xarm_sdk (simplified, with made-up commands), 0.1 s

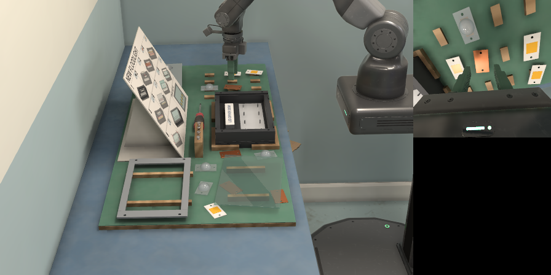R 505 -231 73, 0 0 -100, -23 -97 0, 45. Base. Camera 556 1758 932, 2 -87 -49, -100 -1 -3
arm.set_servo_cartesian([505.0, -231.1, 73.2, 180.0, 0.0, -13.4])
arm.set_gripper_position(348)
base.move(0.0, 0.0, 0.0)

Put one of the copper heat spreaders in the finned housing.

arm.set_servo_cartesian([505.1, -230.3, 72.9, 180.0, 0.1, -12.8])
base.move(0.0, 0.2, 0.0)
